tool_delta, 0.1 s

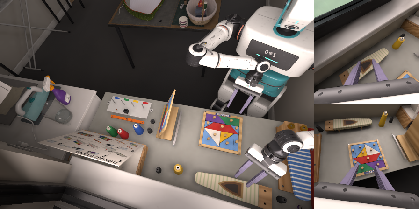R 311 866 403, -30 86 -42, -81 0 59, 60. L 255 816 41, -40 82 -41, -71 0 70, 42. Base. Camera 1013, -13 88 46, 99 14 0

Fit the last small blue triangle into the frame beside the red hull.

done
